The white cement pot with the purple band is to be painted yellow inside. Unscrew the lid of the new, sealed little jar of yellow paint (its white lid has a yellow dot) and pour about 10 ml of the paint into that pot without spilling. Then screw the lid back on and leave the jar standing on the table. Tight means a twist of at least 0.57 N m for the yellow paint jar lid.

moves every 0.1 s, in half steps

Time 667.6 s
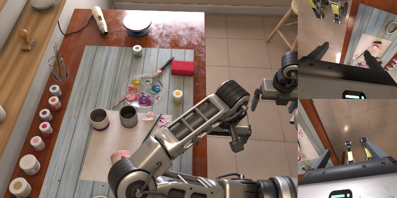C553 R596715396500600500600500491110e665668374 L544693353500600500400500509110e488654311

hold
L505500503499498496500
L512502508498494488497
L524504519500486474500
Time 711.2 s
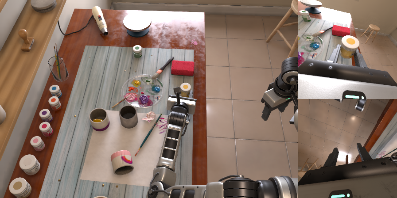C553 R598719394502600501411502454058e665658370 L530763455519537591598500479041e506745334

L460570527500478500500
L480570514500488500500
L494554505
L498534501500498503500
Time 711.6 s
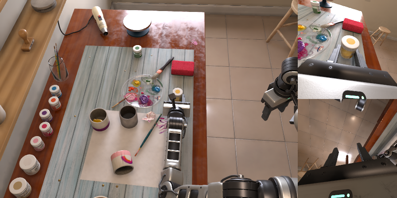C553 R598719394502600501411502454058e665658370 L524776459509537592600500490041e514750336

L501518502
L500510500
hold
hold
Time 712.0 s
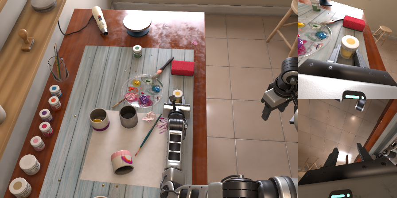C553 R598719394502600501411502454058e665658370 L524779459508537592600501491041e515750336

L500500500499500498533
hold
hold
hold
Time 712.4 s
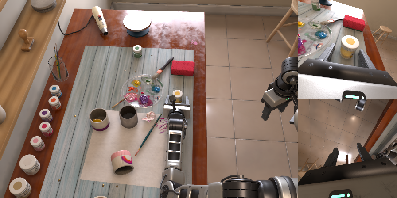C553 R598719394502600501411502454058e665658370 L524779459509538592600500491074e515750336

L500498500
L499494493
L499486480
L495474463
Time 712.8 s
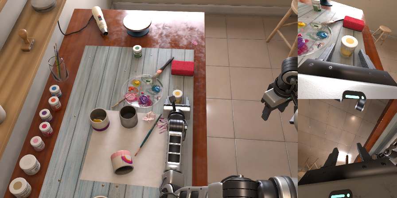C553 R598719394502600501411502454058e665658370 L524777456509538592600500491074e514751334

L495458450
L496440449
L497426456e473490460
L497436468e474486475
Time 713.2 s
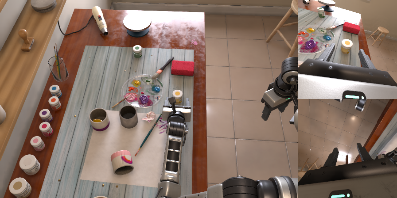C553 R598719394502600501411502454058e665659370 L523763445509538592600500491074e510750324

L498456481
L499478493
hold
hold
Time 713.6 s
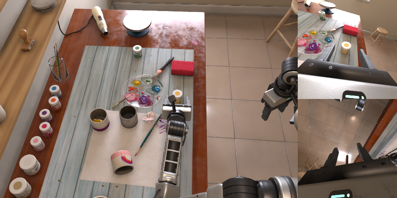C553 R598719394502600501411502454058e665658370 L522759444509538592600500491074e507749322

hold
hold
hold
hold
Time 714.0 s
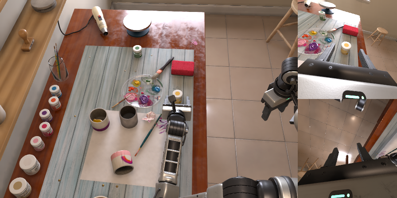C553 R598719394502600501411502454058e665658370 L522759444509538592600500491074e507749322

hold
hold
hold
hold
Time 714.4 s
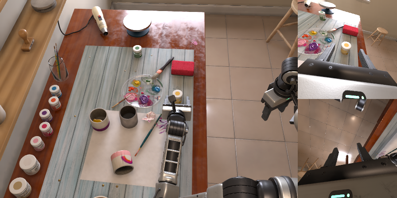C553 R598719394502600501411502454058e665658370 L522759444509538592600500491074e507749322

done
